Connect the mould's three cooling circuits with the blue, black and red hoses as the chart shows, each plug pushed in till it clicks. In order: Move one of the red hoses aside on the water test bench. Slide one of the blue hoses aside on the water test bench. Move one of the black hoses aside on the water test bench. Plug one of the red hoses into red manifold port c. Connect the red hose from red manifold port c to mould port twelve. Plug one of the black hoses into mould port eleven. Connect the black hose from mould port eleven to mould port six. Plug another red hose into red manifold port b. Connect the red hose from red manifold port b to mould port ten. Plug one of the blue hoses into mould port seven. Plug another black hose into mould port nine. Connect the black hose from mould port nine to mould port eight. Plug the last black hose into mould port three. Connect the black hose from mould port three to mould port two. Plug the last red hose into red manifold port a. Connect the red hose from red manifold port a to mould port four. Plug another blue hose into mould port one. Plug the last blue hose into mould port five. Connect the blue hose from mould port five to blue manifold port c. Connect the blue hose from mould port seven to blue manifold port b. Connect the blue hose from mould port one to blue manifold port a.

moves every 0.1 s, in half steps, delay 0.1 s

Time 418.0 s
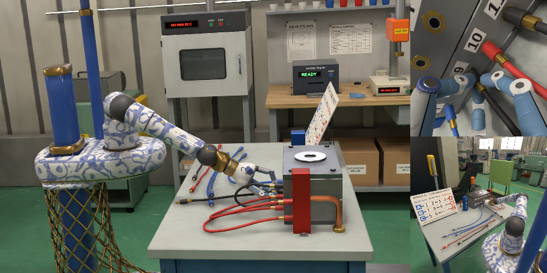C515 R546663666585551488450586507008t500487643i510505644m490505645e424593693

R506502500t500499501i497498498m504498498
Rt500493504i508505502m493505502
Rt500492503i510506502m491506502
R506500500t500492503i510506502m490506502
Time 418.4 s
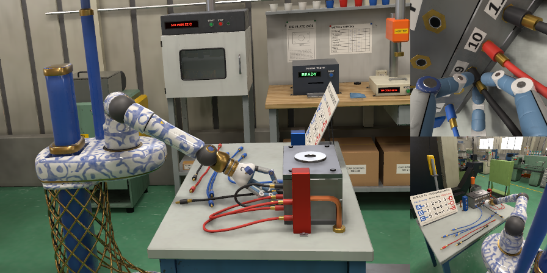C515 R546663666586550488450587506019t500481646i514508645m486508646e424593693

R496484501t500496501i509505502
R483462502t500498500i508505501
R468442510503502500500t500494500i513507501m494503500
R458432519507506502500t500491500i509505500m493504500
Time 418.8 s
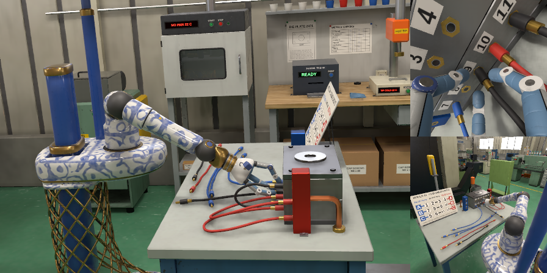C515 R543656667586550487450587508035t500476647i524514647m478512647e419587694

R456432526517520506500t500492500i504502500
R461438528525534512500
R466446528529540514500
R468454527531542513500
